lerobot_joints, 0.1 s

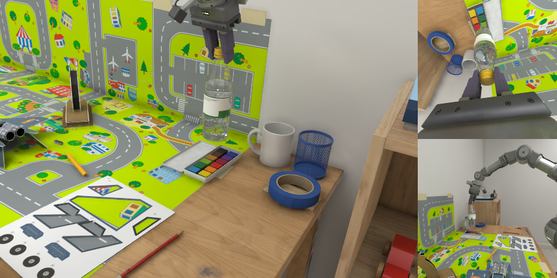R joints 10 50 -1 67 3 43 -4, 719 -118 279, 35 -4 -94, 14 99 1, 30. Torso joints 153. Camera -15 -534 483, 77 46 -44, 53 -84 6
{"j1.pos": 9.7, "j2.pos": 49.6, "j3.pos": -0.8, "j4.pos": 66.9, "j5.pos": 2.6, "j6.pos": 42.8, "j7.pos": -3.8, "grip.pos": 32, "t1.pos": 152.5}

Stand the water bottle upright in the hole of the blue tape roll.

{"j1.pos": 15.9, "j2.pos": 51.4, "j3.pos": -0.6, "j4.pos": 63.3, "j5.pos": 3.4, "j6.pos": 44.1, "j7.pos": -7.5, "grip.pos": 0, "t1.pos": 152.6}
